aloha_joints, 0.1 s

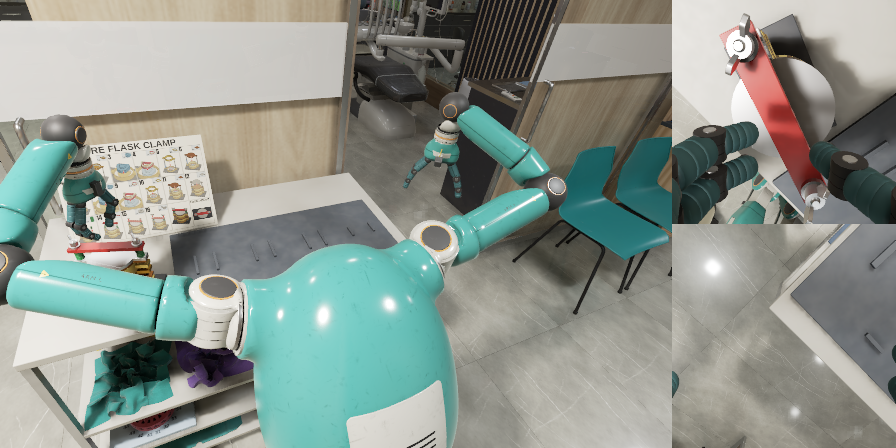R joints 131 118 -71 118 120 -114 -13, 324 -412 262, 0 0 -100, 67 74 0, 126, tips 0 -75 146, 12 74 147, -12 74 147. L joints 108 100 -58 95 -73 109 -18, 455 437 230, 0 1 -100, 73 -68 0, 31, tips 0 24 145, 12 -24 147, -12 -24 147. Torso joints 389. Base. Camera -376 249 810, 70 -36 -61, -41 -91 8
[1.879, 1.748, -1.009, 1.654, -1.282, 1.908, -0.310, 0.25, 0.000, 0.024, 0.145, 0.012, -0.024, 0.147, -0.012, -0.024, 0.147, 2.282, 2.063, -1.239, 2.063, 2.092, -1.981, -0.221, 1.00, 0.000, -0.075, 0.146, 0.012, 0.074, 0.147, -0.012, 0.074, 0.147, 0.389, 0.000, 0.000, 0.000]

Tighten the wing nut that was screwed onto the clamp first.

[1.902, 1.750, -1.022, 1.714, -1.255, 1.902, 0.225, 0.24, 0.000, 0.025, 0.145, 0.012, -0.024, 0.147, -0.012, -0.023, 0.146, 2.282, 2.062, -1.239, 2.063, 2.092, -1.981, -0.220, 1.00, 0.000, -0.075, 0.146, 0.012, 0.074, 0.147, -0.012, 0.074, 0.147, 0.389, 0.000, 0.000, 0.000]
